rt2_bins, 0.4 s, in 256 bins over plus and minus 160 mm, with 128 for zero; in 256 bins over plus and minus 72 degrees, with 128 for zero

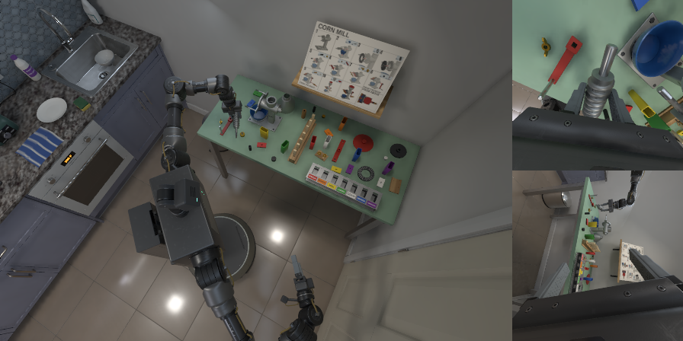R 403 -342 295, 19 95 -24, -14 27 95, 110. L 445 562 126, 12 -10 -99, 90 -41 15, 42. Base. Camera 269 -363 1489, 10 37 -92, 93 -37 -5

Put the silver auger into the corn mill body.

0 128 128 128 128 128 128 0 136 161 136 122 131 157 181 128 128 128
